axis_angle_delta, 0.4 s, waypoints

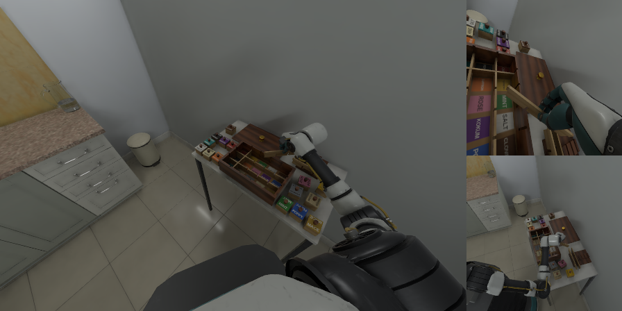R 486 -454 145, 4 0 -100, 99 -16 4, 0, tips 15 41 124, 22 56 125, 5 55 125, -9 40 61, -19 35 58. Base. Camera 65 -33 699, 63 -23 -74, -35 -94 0

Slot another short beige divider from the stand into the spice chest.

position: 2.7 9.7 -0.4; rotation: 0.01 -0.03 1.00 26.8; thumb: 0.5 3.3 -1.8; index: -0.2 -1.7 -0.7; middle: 0.0 -1.7 -1.0; ring: 0.0 0.0 0.0; little: 0.1 0.0 0.0
base: 0.0 0.0 0.0
